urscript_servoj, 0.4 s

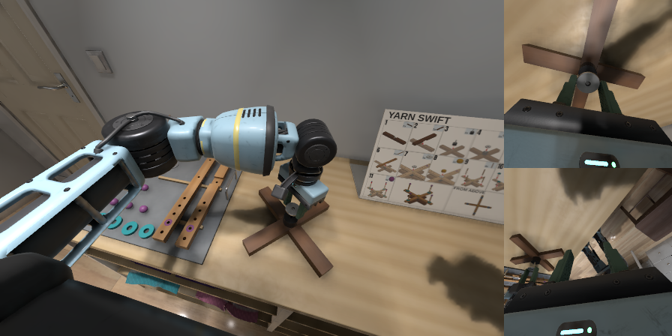R joints 119 76 -72 106 116 -112 -96, 389 -393 229, -22 24 -94, -72 -70 -1, 56. L joints 118 8 -91 88 90 -90 -146, 480 -27 99, 0 0 -100, 72 70 0, 41. Torso joints 399. Base. Head 14 43. Camera 197 20 489, 71 17 -68, 24 -97 0
servoj([2.0813, 1.3256, -1.2570, 1.8524, 2.0322, -1.9492, -1.6711]) # right
rq_move(125) # right
servoj([2.0513, 0.1409, -1.5848, 1.5385, 1.5779, -1.5627, -2.5435]) # left
rq_move(160) # left
set_torso([0.399])
set_base([0.000, 0.000, 0.0000])
set_head([0.2403, 0.7484])

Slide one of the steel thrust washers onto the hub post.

servoj([2.0808, 1.3242, -1.2574, 1.8502, 2.0314, -1.9493, -1.6721]) # right
servoj([2.0315, 0.1398, -1.5962, 1.5353, 1.5597, -1.5488, -2.5450]) # left
rq_move(183) # left
set_head([0.2375, 0.7462])
